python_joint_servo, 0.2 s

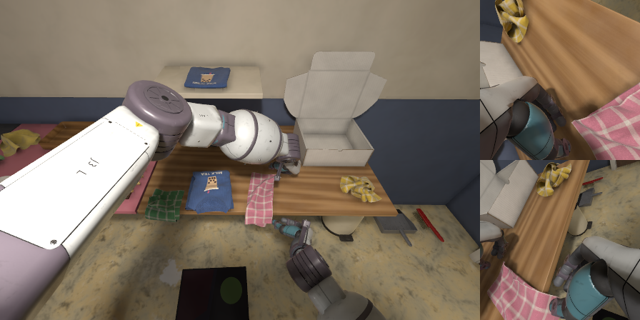R joints 6 24 -24 121 -13 -63 142, 577 -147 805, 71 54 -45, 30 -81 -50, 22, tips 21 37 153, 30 79 155, 6 79 154. L joints 102 -2 -125 64 62 -38 -11, 836 -161 828, 58 43 -70, -13 89 44, 23, tips 21 -36 153, 30 -79 155, 6 -79 155. Torso joints 525. Base. Head 0 43. Camera 165 0 1504, 73 0 -68, 0 -100 0
right.servo_j([0.112, 0.425, -0.416, 2.119, -0.221, -1.092, 2.476])
right.gripper.move(0.022)
right.move_thumb(0.021, 0.037, 0.153)
right.move_index(0.030, 0.079, 0.155)
right.move_middle(0.006, 0.079, 0.154)
left.servo_j([1.778, -0.040, -2.179, 1.110, 1.090, -0.660, -0.198])
left.gripper.move(0.023)
left.move_thumb(0.021, -0.036, 0.153)
left.move_index(0.030, -0.079, 0.155)
left.move_middle(0.006, -0.079, 0.155)
torso.move(0.525)
base.move(0.000, 0.000, 0.000)
head.move(-0.001, 0.752)

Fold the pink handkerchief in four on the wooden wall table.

right.servo_j([0.093, 0.451, -0.399, 2.156, -0.202, -1.101, 2.475])
left.servo_j([1.754, -0.031, -2.093, 1.091, 1.075, -0.709, -0.264])
left.gripper.move(0.022)
left.move_thumb(0.022, -0.036, 0.154)
left.move_middle(0.006, -0.080, 0.155)
head.move(-0.003, 0.752)
